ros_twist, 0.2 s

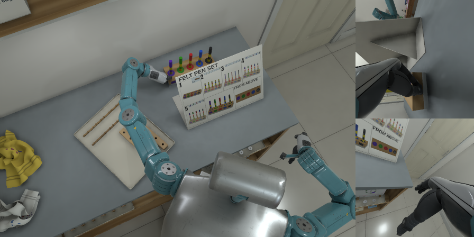R 463 -192 137, 0 0 -100, 100 0 0, 96, tips 15 -12 123, 21 106 124, 4 106 125. L 617 476 34, 58 -17 -80, 10 99 -14, 0, tips 13 -32 126, 19 -39 121, 7 -44 71. Base. Camera -74 121 1384, 35 15 -93, 40 -92 0

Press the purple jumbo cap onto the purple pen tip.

right_twist: {linear: {x: 0.000, y: 0.000, z: 0.000}, angular: {x: 0.00, y: 0.00, z: 0.00}}
right_gripper: {position: 0.096}
right_thumb: {thumb_x: 0.000, thumb_y: 0.000, thumb_z: 0.000}
right_index: {index_x: 0.000, index_y: 0.000, index_z: 0.000}
right_middle: {middle_x: 0.000, middle_y: 0.000, middle_z: 0.000}
left_twist: {linear: {x: -0.100, y: 0.088, z: 0.041}, angular: {x: 0.00, y: 0.00, z: 0.00}}
left_gripper: {position: 0.000}
left_thumb: {thumb_x: 0.000, thumb_y: 0.000, thumb_z: 0.000}
left_index: {index_x: 0.000, index_y: 0.000, index_z: 0.000}
left_middle: {middle_x: 0.000, middle_y: 0.000, middle_z: 0.000}
cmd_vel: {linear: {x: 0.001, y: -0.001}, angular: {z: -0.01}}
